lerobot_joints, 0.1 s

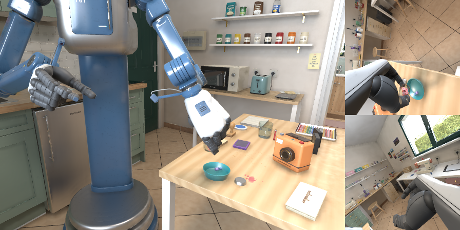R joints 6 28 -40 123 -10 -38 105, 635 32 1113, 38 84 -40, 93 -36 13, 36, tips 22 26 176, 21 106 178, 9 62 106, -15 58 94, -31 56 85. L joints 15 29 -19 101 2 -102 17, 622 431 928, -43 39 -81, -90 -25 36, 15, tips 21 -41 176, 21 -91 178, 9 -64 89, -14 -60 80, -31 -59 72. Torso joints 600. Camera 1284 185 1239, -95 16 -28, 16 99 1
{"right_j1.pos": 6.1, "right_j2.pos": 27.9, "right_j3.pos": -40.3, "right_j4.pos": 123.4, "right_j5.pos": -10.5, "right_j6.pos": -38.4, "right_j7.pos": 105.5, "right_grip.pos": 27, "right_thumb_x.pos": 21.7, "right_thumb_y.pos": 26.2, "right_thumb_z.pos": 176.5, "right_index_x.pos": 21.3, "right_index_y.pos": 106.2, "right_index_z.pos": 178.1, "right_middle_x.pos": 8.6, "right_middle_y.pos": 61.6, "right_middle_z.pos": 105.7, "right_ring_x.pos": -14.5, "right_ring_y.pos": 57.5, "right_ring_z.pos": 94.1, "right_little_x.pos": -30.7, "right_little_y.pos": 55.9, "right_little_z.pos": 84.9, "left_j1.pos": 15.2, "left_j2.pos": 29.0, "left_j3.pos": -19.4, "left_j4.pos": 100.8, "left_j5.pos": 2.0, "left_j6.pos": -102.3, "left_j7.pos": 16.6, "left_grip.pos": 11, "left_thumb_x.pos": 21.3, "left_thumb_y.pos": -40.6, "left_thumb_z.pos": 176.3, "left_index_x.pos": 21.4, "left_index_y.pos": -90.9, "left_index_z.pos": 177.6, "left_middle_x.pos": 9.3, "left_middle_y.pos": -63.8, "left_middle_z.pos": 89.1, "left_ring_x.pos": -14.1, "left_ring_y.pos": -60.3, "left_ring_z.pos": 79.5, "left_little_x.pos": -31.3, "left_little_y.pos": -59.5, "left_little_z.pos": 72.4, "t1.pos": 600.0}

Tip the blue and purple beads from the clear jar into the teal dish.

{"right_j1.pos": 0.9, "right_j2.pos": 24.4, "right_j3.pos": -37.4, "right_j4.pos": 119.1, "right_j5.pos": -15.3, "right_j6.pos": -29.9, "right_j7.pos": 108.0, "right_grip.pos": 26, "right_thumb_x.pos": 21.8, "right_thumb_y.pos": 26.4, "right_thumb_z.pos": 176.8, "right_index_x.pos": 21.1, "right_index_y.pos": 106.0, "right_index_z.pos": 177.8, "right_middle_x.pos": 8.6, "right_middle_y.pos": 62.1, "right_middle_z.pos": 105.8, "right_ring_x.pos": -14.6, "right_ring_y.pos": 57.5, "right_ring_z.pos": 94.0, "right_little_x.pos": -30.2, "right_little_y.pos": 55.6, "right_little_z.pos": 84.5, "left_j1.pos": 14.9, "left_j2.pos": 25.9, "left_j3.pos": -14.9, "left_j4.pos": 102.1, "left_j5.pos": 4.3, "left_j6.pos": -103.4, "left_j7.pos": 21.2, "left_grip.pos": 0, "left_thumb_x.pos": 22.5, "left_thumb_y.pos": -59.7, "left_thumb_z.pos": 171.1, "left_index_x.pos": 24.2, "left_index_y.pos": -72.0, "left_index_z.pos": 171.8, "left_middle_x.pos": 9.2, "left_middle_y.pos": -63.5, "left_middle_z.pos": 89.5, "left_ring_x.pos": -14.3, "left_ring_y.pos": -60.6, "left_ring_z.pos": 79.1, "left_little_x.pos": -30.7, "left_little_y.pos": -59.5, "left_little_z.pos": 72.5, "t1.pos": 599.9}
